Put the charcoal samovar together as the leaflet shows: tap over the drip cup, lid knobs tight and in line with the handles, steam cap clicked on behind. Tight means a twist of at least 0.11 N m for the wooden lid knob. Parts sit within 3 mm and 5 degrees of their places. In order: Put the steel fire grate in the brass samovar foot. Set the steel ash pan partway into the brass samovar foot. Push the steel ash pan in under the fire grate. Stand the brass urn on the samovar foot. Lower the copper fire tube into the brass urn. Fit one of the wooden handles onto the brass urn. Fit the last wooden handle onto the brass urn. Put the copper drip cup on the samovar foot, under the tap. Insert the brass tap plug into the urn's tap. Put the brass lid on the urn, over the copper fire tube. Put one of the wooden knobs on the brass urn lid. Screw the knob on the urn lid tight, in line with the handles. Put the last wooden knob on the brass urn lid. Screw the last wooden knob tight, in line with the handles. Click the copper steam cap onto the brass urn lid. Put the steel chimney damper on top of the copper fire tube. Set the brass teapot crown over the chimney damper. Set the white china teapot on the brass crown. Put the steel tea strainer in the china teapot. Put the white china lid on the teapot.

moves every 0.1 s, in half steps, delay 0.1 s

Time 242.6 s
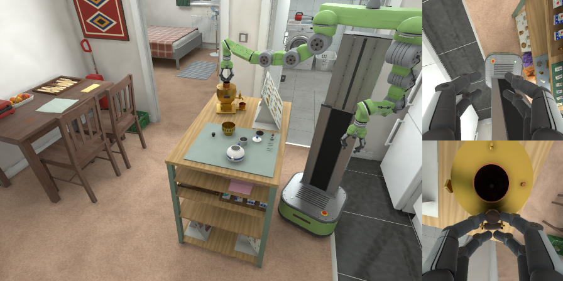C536 R525684693499600500401499512021t518482647i518519647m482509644r482491644e590632650 L692721526500600500422500562040t518528646i518472646m482472646r482528646e759673565

R521498491500596500500i500485495
R516498492498578500500t500508497i500489496m500497499r500503499
R512498493498548500500t500502499i500496499m500500499r500500499
R509498496500516500500t500499500i500501500m500502500r500498500
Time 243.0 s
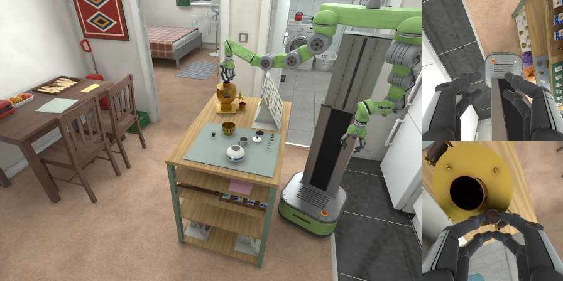C536 R527684692499600500430500572020t518483647i518519647m482506643r482493643e592637649 L692721526500600500422500562040t518528646i518472646m482472646r482528646e759673565

R504498501500478500500t500499500i500501500m500502500r500498500
R501498504500446500500t500498500i500502500m500503501r500497501
R497498505500416500500t500498500i500502500m500503500r500497500
R493498502500400500500t500497500i500503500m500504500r500496500
